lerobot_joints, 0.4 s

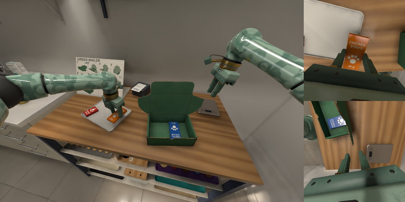R joints 100 26 -75 59 137 -128 -19, 602 -195 230, -2 15 -99, 99 15 0, 27. L joints 104 48 -109 93 121 -92 51, 515 287 81, 0 1 -100, -34 -94 -1, 50. Torso joints 337. Base. Head 11 39. Camera 151 16 504, 76 14 -63, 18 -98 0
{"right_j1.pos": 100.2, "right_j2.pos": 25.6, "right_j3.pos": -74.7, "right_j4.pos": 58.8, "right_j5.pos": 137.2, "right_j6.pos": -127.8, "right_j7.pos": -18.6, "right_grip.pos": 25, "left_j1.pos": 104.0, "left_j2.pos": 48.2, "left_j3.pos": -108.7, "left_j4.pos": 92.7, "left_j5.pos": 121.2, "left_j6.pos": -91.6, "left_j7.pos": 50.5, "left_grip.pos": 46, "t1.pos": 336.9, "forward.pos": 0.0, "left.pos": 0.0, "turn_left.pos": 0.0, "pan.pos": 10.5, "tilt.pos": 39.0}

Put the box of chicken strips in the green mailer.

{"right_j1.pos": 100.3, "right_j2.pos": 25.7, "right_j3.pos": -74.7, "right_j4.pos": 58.9, "right_j5.pos": 137.3, "right_j6.pos": -127.8, "right_j7.pos": -18.5, "right_grip.pos": 25, "left_j1.pos": 111.6, "left_j2.pos": 41.9, "left_j3.pos": -113.4, "left_j4.pos": 105.2, "left_j5.pos": 123.5, "left_j6.pos": -88.8, "left_j7.pos": 81.7, "left_grip.pos": 36, "t1.pos": 336.3, "forward.pos": 0.0, "left.pos": 0.0, "turn_left.pos": 0.0, "pan.pos": 10.3, "tilt.pos": 39.0}
